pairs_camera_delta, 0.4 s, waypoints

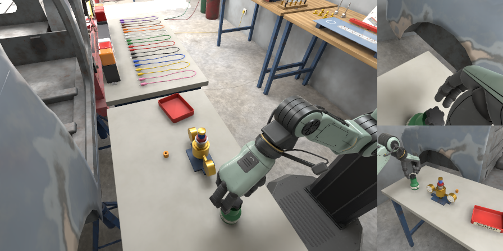R 126 193 542, -1 69 73, -88 34 -33, 55, tips 20 19 148, 31 93 150, 8 93 150, -13 48 80. Camera 642, 0 -69 -73

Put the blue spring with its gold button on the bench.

position x=-11 y=-43 z=-1 rotation rx=+0.0 ry=+2.2 rz=+2.5 grip=-14 thumb thumb_x=-1 thumb_y=+6 thumb_z=+0 index index_x=+0 index_y=-9 index_z=+0 middle middle_x=+0 middle_y=-8 middle_z=+0 ring ring_x=+0 ring_y=+0 ring_z=+0
